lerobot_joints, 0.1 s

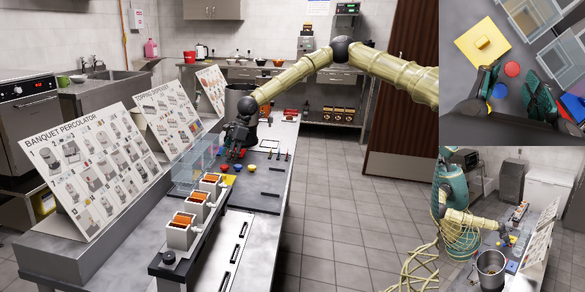R joints 116 49 42 95 -75 -42 5, 846 -343 80, 29 18 -94, 51 -86 0, 51. Torso joints 616. Base. Camera 642 829 614, 19 -91 -38, -98 -21 0
{"j1.pos": 115.7, "j2.pos": 48.8, "j3.pos": 42.1, "j4.pos": 94.6, "j5.pos": -75.5, "j6.pos": -42.1, "j7.pos": 4.9, "grip.pos": 46, "t1.pos": 615.9, "forward.pos": 0.0, "left.pos": 0.0, "turn_left.pos": 0.0}

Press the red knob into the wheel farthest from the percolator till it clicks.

{"j1.pos": 115.5, "j2.pos": 48.7, "j3.pos": 41.9, "j4.pos": 94.6, "j5.pos": -75.7, "j6.pos": -41.7, "j7.pos": 5.1, "grip.pos": 46, "t1.pos": 616.0, "forward.pos": 0.0, "left.pos": 0.0, "turn_left.pos": 0.0}
